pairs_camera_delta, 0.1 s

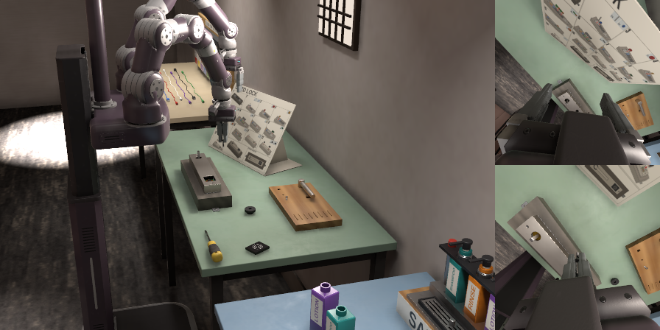R -91 -99 2277, 2 93 38, 99 4 -13, 8. L -77 -308 2425, 0 93 37, 88 18 -44, 94. Base. Camera 938, 0 -93 -38

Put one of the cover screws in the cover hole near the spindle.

R: position x=-52 y=-13 z=+39 rotation rx=-0.1 ry=-10.1 rz=-3.5 grip=-8 | L: position x=+0 y=+0 z=+0 | base forward=+0 left=+0 turn_left=+0.0
